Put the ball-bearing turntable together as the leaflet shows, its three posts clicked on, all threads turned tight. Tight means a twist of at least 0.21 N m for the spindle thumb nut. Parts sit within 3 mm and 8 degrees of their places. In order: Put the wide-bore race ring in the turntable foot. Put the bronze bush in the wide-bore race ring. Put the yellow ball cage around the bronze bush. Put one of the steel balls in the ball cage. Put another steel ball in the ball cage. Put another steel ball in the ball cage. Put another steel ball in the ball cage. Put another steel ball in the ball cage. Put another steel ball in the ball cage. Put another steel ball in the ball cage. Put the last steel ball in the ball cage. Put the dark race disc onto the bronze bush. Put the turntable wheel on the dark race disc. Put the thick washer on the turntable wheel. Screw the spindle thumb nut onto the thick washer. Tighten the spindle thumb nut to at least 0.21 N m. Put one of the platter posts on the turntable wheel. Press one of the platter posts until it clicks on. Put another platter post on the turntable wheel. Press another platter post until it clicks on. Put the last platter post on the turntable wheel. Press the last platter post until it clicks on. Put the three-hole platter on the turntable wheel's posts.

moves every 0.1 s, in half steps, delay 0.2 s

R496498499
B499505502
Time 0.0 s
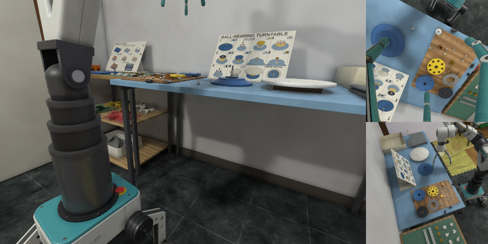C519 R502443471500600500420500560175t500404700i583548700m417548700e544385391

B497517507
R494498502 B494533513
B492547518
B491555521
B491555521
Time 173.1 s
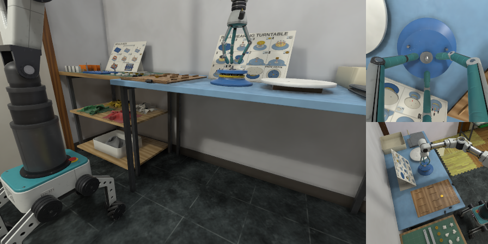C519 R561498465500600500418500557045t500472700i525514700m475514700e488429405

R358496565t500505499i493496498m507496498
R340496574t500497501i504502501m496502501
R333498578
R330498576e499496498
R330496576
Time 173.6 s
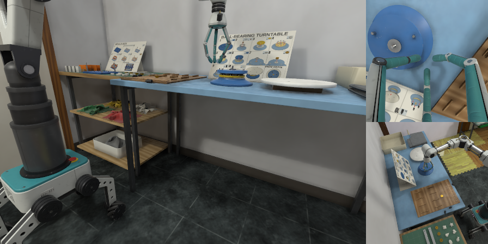C519 R538498475501600500418501557033t500476699i519511698m481511698e487429398

R330496576
R331498578
R333504578e507490548
R332512576
R336524575
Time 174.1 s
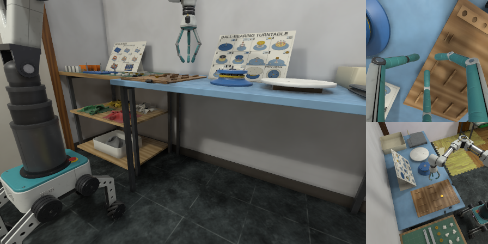C519 R506498491501600500418501557039t500474699i523513699m478513699e487429399

R341534571
R358544565
R378548555e501506572
R406542541
R433532529
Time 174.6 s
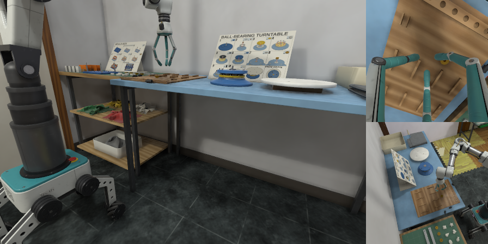C519 R476504505501600500418501557039t500474699i523513699m478513699e489428413

R459518518
hold
hold
hold
hold
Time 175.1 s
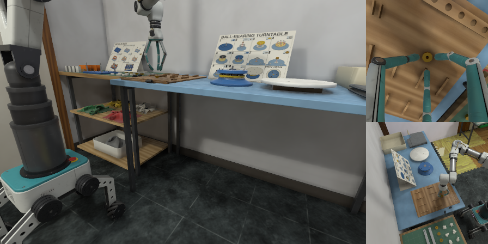C519 R465510510500600500418500557039t500474699i523513699m478513699e488428421

R498498499
hold
hold
hold
R499498498
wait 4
R496514501
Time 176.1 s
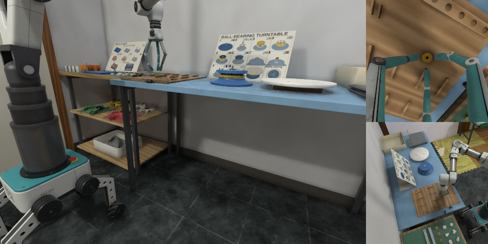C519 R465510510500600500418500557039t500474699i523513699m478513699e489429421

R496530501
R496538501
R498536501
R498532499
R498528499
R498518499
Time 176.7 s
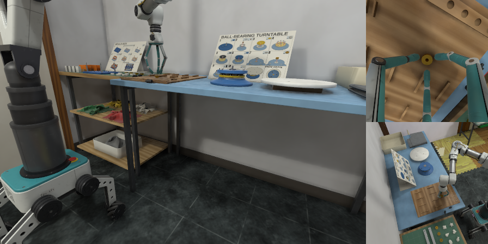C519 R465515510500600500418500557039t500474699i523513699m478513699e489431422

R498510499
hold
hold
hold
hold
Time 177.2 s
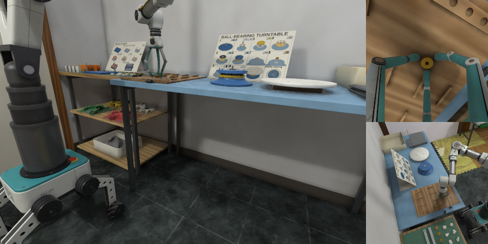C519 R465519510500600500418500557039t500474699i523513699m478513699e489433422

Rt500505500i496498500m504498500
Rt500511500i491495500m509495500
Rt500511500i490494500m510494500
Rt500501500i499499500m501500500
Rt500503498i495497497m505497497
Rt500509496i488494495m512493495
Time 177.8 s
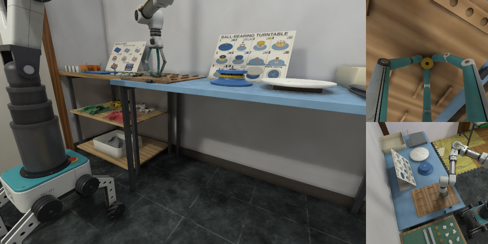C519 R465519510500600500418500557024t500483700i516509700m484509700e489433422

Rt500513496i484491494m517490494
hold
hold
hold
R496492501m516490494
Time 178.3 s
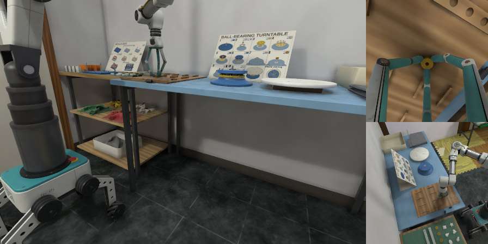C519 R465519510500600500418500557021t500484698i515508698m485509699e489433422

R496486501
R500472500
R507454496
R529448484500490500500
R562452468500472500500e501484450
R598462450500456500500e500490432
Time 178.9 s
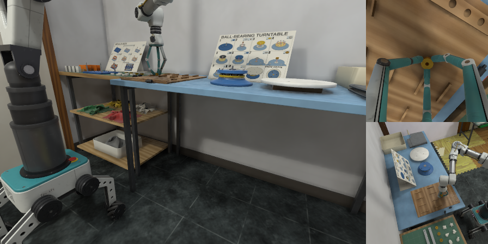C519 R466515510500600500418500557021t500484698i515508698m485509699e489432422

R630470437498444501500e498496419
R648472428500438500500t500510497i485493495e496504418
R655474423500436500500e494502425
R657474421499434498500
R657474421499432498500
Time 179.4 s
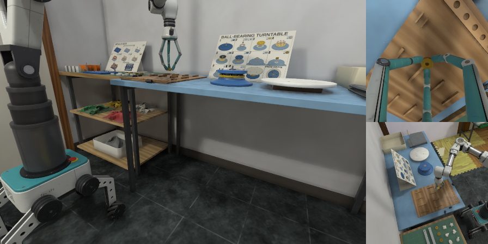C519 R487509500499600500404499529021t500484698i515509698m484509699e489430409

R657474423499432498500
R659474422499430498500
R659474422499430498500
R658474420499432498500
R655474423499434498500e501494512
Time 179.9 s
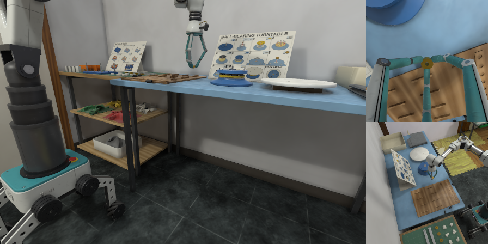C519 R519504485499600500401499484021t500484698i515509698m484509699e487430398

R651474425499436498500e503490526
R638476430499440496500e506492538
R620476439501448496500e505490540
R592482451501458496500e508494543
R569484464499468498500
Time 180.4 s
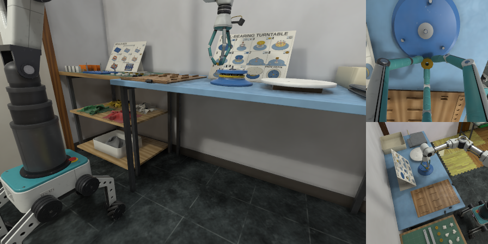C519 R549500470499600500417499444021t500484698i515509698m484509699e488430400

R544488477499480498500
R522492488499488498500
hold
hold
R496496499499500498500
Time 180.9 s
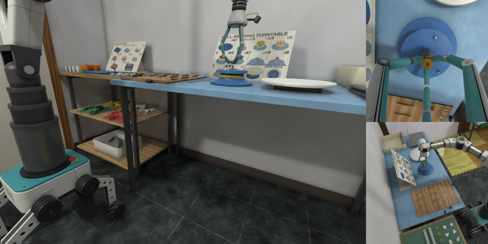C519 R561498465499600500428499430021t500484698i515509698m484509699e488428406

hold
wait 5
R496494501
Ri486493495m517490493
hold
R496496499
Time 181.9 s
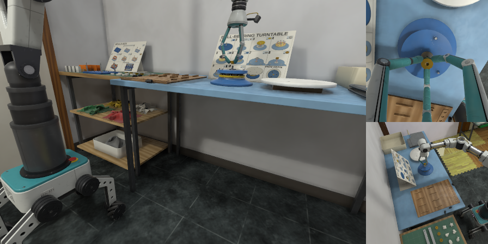C519 R561498465500600500428500430021t500484698i515509698m484509699e488428406

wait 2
R496498499
R498502499
R498506499
R498506499
R498504499
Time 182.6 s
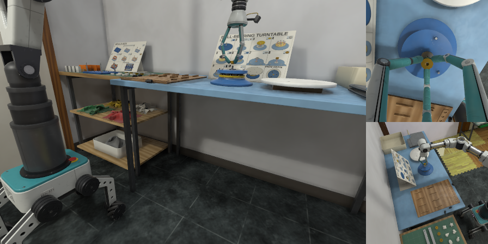C519 R561498465500600500428500430021t500484698i515509698m484509699e488428406

R496502499
R496502499
R496502499
R495504497
R495504497
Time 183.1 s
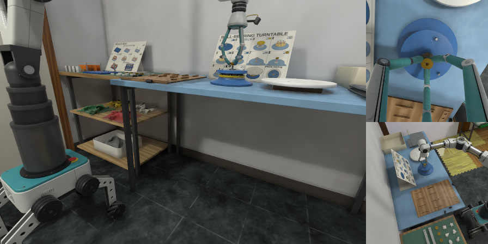C519 R561500465500600500428500430021t500484698i515509698m484509699e488429406

R496506499
R496506499
R496506499
hold
hold
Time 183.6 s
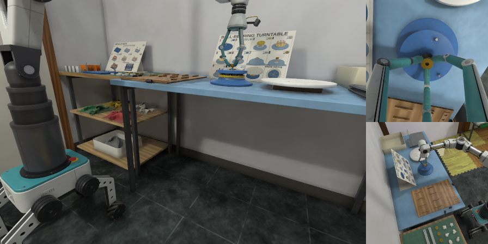C519 R561502465500600500428500430021t500484698i515509698m484509699e488429406

hold
hold
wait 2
R496496499500544500500t499512496i484491494m520490492
R496496499500590500500t499513496i483491494
R496496499500628500500t499513496m520489492e499500511
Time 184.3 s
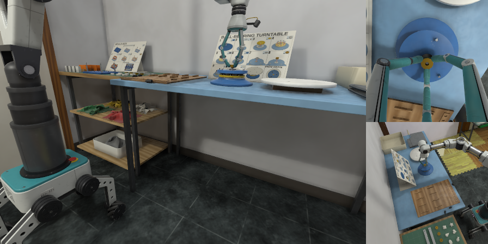C519 R561502464500600500428500430021t500484698i515509698m485508699e488430406

R496496499500642500500t499513496i481493494m519487492
R496496499500648500500
R496496499500650500500
R496496501500650500500e499498513
R496496499500650500500
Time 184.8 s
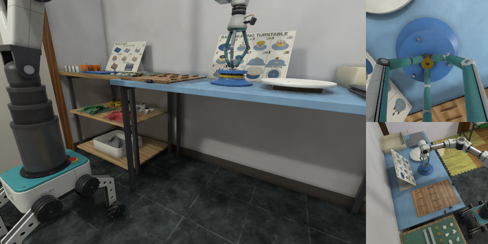C519 R561502464500600500400500507021t500484698i516508699m486509698e488430406

R496496501500650500500
R496496501500650500500
R496496501500650500500t499513496i480494493m518486492e499498511
R496496501499650498500
R496496501499650498500
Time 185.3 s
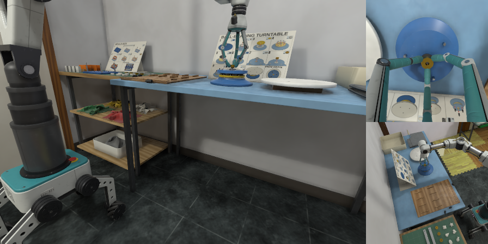C519 R561502464500600500453500588021t500484698i516508699m486509698e488430406

R498496501500650500500
R498496501502652499500e501498510
R498496501502652499500
R498496501499650498500
R498496499500650500500
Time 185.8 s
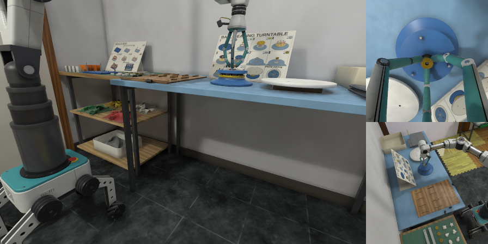C519 R561503465500600500550500587021t500483699i515508699m485508698e488429406

R498496499500650500500e501500512
R498496499500650500500
R498496499499650498500
R498496499499650498500e501496510
R498496499499652498500
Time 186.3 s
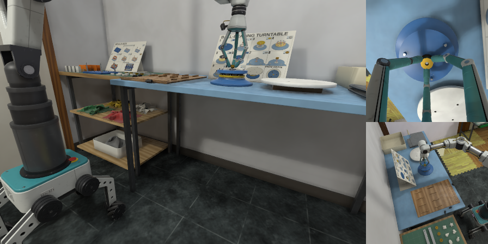C519 R561503465499600500600501504021t500483699i515508699m485508699e488429406

R498496499500652500500
R498496499500650500500
R498496499500650500500
R495496497499650498500e500496506
R495496497499644498500
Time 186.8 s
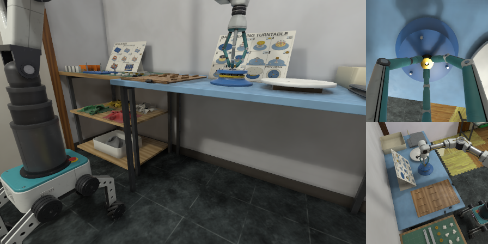C519 R561503465500600500557500418021t500484699i514508699m484508699e488428406

R496496499499606498500
R496496499500562500500t499513495i483492493m521488491
hold
hold
hold
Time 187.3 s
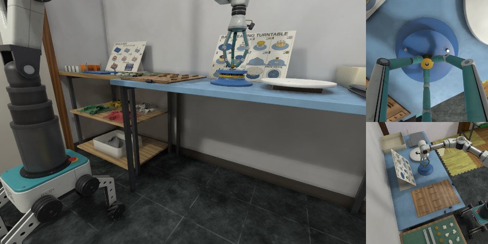C519 R561503465500600500485500401021t500484698i514508699m484508699e488428406

hold
Rt499510497i487495495m515491494
Rt500503499i495498499m505497498
Rt500499500i501500500m499500500
Rt500499500i501500500m499500500
Rt500498500i501501500m499501500
Rt500498500i502501500m498501500
Rt500497500i502502500m498501500
Ri502502500m498501500
Rt500497500i502502500m498501500
Rt500498501i502501500
R496496499500492500500t500498501m499501500
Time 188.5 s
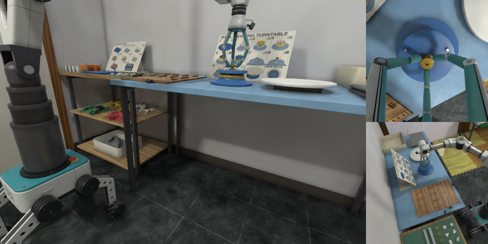C519 R561503465500600500484500401031t500479698i519511699m481511699e488428406

R496496499500454500500
R496496499500408500500t500499500
R496496499500370500500
R495496497500352500500e500502508
R495496497502346499500
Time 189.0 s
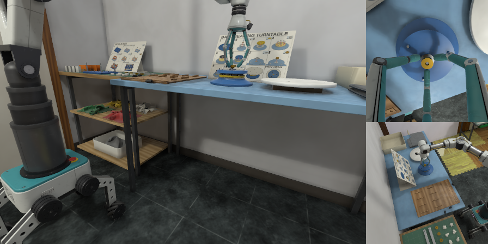C519 R561502465500600500511500401035t500476699i520512699m479512699e488428406

R496494499502344499500
R494494500500342500500
R496496499500342500500e501504512
R496496499500342500500
R496496499500342500500
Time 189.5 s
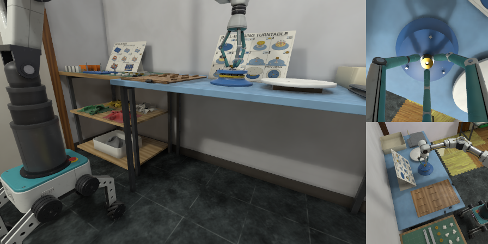C519 R561502465500600500591500459035t500476699i520512699m479512699e488429406

R496496499500342500500e498500509
R496496499499342498500
R496496499500342500500
R496496499500342500500
R496498499500342500500e501500512
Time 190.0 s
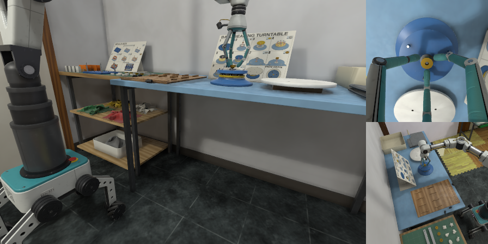C519 R561502465500600500581500559035t500476699i520512699m479512699e488429405

R496498501500344500500
R496496499500344500500
R496496499499342498500
R498496499499342498500
R498498499500342500500e499502511
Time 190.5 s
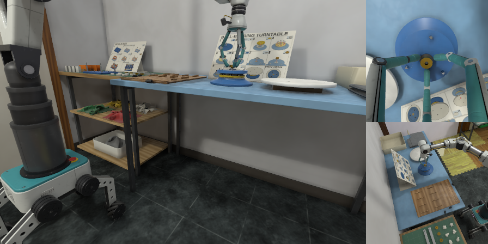C519 R561502465500600500488500599035t500476699i520512699m479512699e488429406

R496496499500342500500
R496496499500342500500
R496496499500342500500
R496496499499342498500e503502512
R496496499499342498500
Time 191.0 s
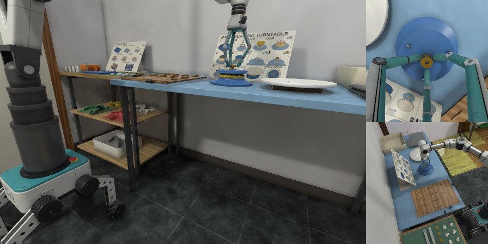C519 R561502465500600500407500538035t500476699i520512699m479512699e488430406

R496496499499350498500
R496496499500390500500
R498496499500436500500
hold
hold
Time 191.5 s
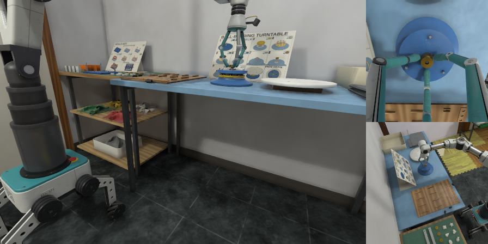C519 R561502465500600500415500447035t500476699i520512699m479512699e488430405

hold
hold
Rt500502500i499499500m501499500
Rt500508500i494496500m506496500
Rt500511500i491495500m509495500
Rt500506500i495497500m505497500
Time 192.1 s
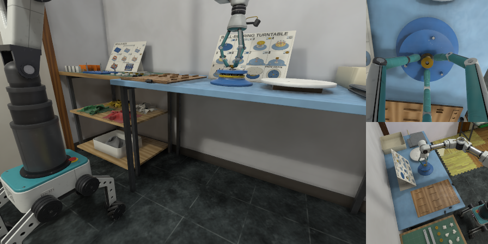C519 R561502465500600500419500441033t500477699i520511699m480511699e488430406

Rt500503498i494497498m504498498
Rt500508496i488494495m510494495
R496498499500508500500t500510496i486492494m512493495
R496496499500544500500t500509497i487493495
R494496500500588500500e501494512
R496496499500622500500
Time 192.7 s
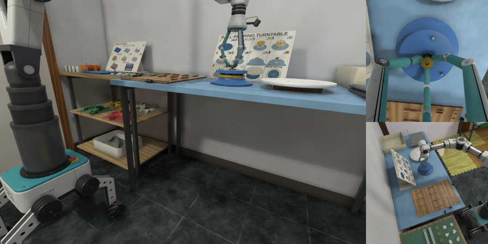C519 R561502465500600500419500442022t500483698i516508699m485508698e488430406

R496496499500640500500i487495495
R496496499500646500500
R496496499500650500500
R496496499500650500500e501502512
R496496501500650500500
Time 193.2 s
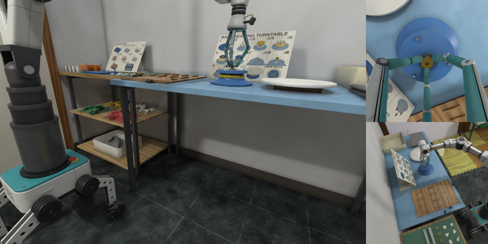C519 R561502464500600500401500511022t500483698i516508699m485509698e488430406

R496496501500650500500t500509497i486494495m512492495
R496496501500650500500i487495496m511493496e499500511
R496496499500650500500
R496496499500650500500i486494495m512492496
R496496499500650500500i487495496m511493496e501496512
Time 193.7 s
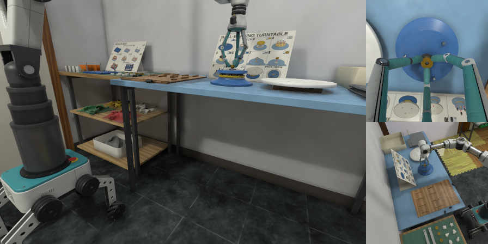C519 R561502464500600500456500590022t500483698i516508699m485508698e488430406

R496496499500650500500
R496496501499650498500t500508498
R496496501499650498500
R496496499500650500500t500509497i486494495m512492495e501498512
R496496499502650499500t500509497i487495496m511493496
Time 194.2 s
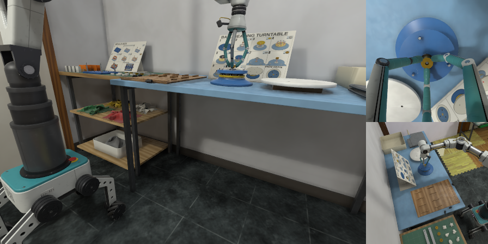C519 R561502464500600500553500585022t500483698i515508699m485508698e488429406

R496496499502650499500t500511497i486493495m513492495
R496496499500648500500t500508498i488494496m512493496
R496496499500648500500t500509497i487494495m513492495e501500512
R496496499500650500500t500508498i488494496m512493496
R496496499500650500500
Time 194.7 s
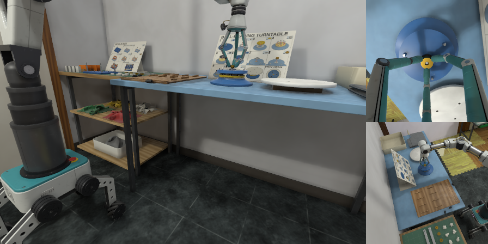C519 R561503465500600500600500501022t500483698i515508699m485508698e488429405

R496496499500650500500e502498514
R496496499500650500500
R496496499500650500500
R496496499500650500500t500509497i486494495m512491495
R496496499500642500500t500508498m511492496e498498509
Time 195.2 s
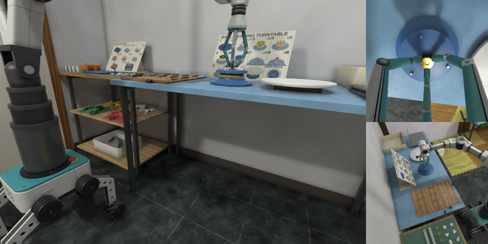C519 R561503465500600500555500416022t500483698i515508699m485509699e488428406

R496496499500606500500
hold
hold
hold
hold
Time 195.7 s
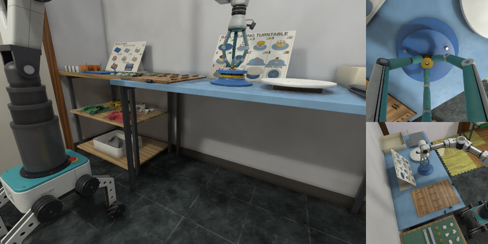C519 R561503465500600500475500403022t500483699i515508699m485508698e488428406

hold
Rt500506498i490496497m509494497
Rt500502499i497499499m503498499
Rt500499500i501500500m499500500
Rt500499500i501501500m499501500
Rt500498500i501501500m498501500
Rt500498500i501501500m498501500
Rt500497500i502501500m497501500
Rm498501500
Rt500498500i502501500
